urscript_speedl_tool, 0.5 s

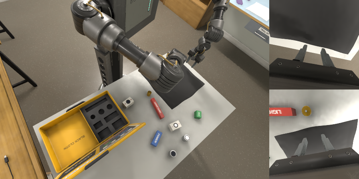R 245 806 484, 0 100 0, -60 0 80, 48. L 512 806 685, 0 100 0, -60 0 80, 48. Camera 875, 8 88 47, 100 -9 0

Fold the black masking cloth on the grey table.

speedl(in_tool([0.011, -0.002, 0.053, 0.00, 0.00, 0.02]), a=5) # right
rq_move(143) # right
speedl(in_tool([0.011, -0.005, 0.052, 0.00, 0.00, 0.02]), a=5) # left
rq_move(144) # left
